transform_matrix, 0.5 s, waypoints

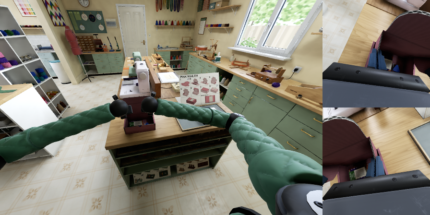R 750 -98 149, 70 -11 -71, -20 -98 -3, 2. L 761 83 149, 71 2 -71, 7 -100 4, 2. Base. Head -14 36. Camera 149 -21 620, 78 -20 -60, -24 -97 0
right matrix: 0.691 -0.196 0.696 0.750 -0.163 -0.980 -0.114 -0.098 0.704 -0.035 -0.709 0.149; gripper: 0.002
left matrix: 0.704 0.071 0.707 0.761 0.076 -0.997 0.025 0.083 0.706 0.036 -0.707 0.149; gripper: 0.002
base: 0.000 0.000 0.000
head: -0.245 0.630

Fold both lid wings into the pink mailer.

right matrix: 0.347 -0.185 0.919 0.723 -0.153 -0.978 -0.139 -0.096 0.925 -0.093 -0.368 0.114; gripper: 0.000
left matrix: 0.362 0.061 0.930 0.734 0.120 -0.993 0.018 0.083 0.924 0.105 -0.367 0.113; gripper: 0.000
head: -0.246 0.627
